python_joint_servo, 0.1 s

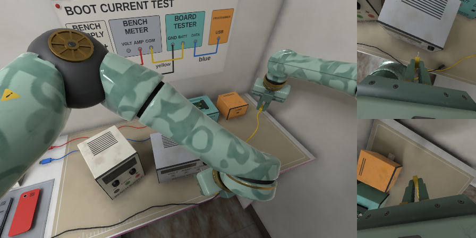R joints 95 44 -103 64 111 -85 82, 609 -390 936, 13 -11 -99, -57 -82 2, 11. L joints 111 -22 -115 99 -125 92 -66, 336 -105 940, 38 14 -91, 33 -94 -1, 11. Torso joints 341. Base. Head -5 46. Camera 145 -8 1379, 69 -6 -72, -9 -100 0
right.servo_j([1.655, 0.760, -1.797, 1.120, 1.934, -1.490, 1.435])
right.gripper.move(0.011)
left.servo_j([1.930, -0.376, -2.008, 1.735, -2.177, 1.603, -1.158])
left.gripper.move(0.011)
torso.move(0.341)
base.move(0.000, 0.000, 0.000)
head.move(-0.089, 0.801)

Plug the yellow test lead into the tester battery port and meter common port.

right.servo_j([1.600, 0.728, -1.793, 1.060, 1.906, -1.431, 1.387])
right.gripper.move(0.000)
left.servo_j([1.861, -0.369, -2.025, 1.734, -2.266, 1.604, -1.208])
left.gripper.move(0.000)
head.move(-0.091, 0.802)
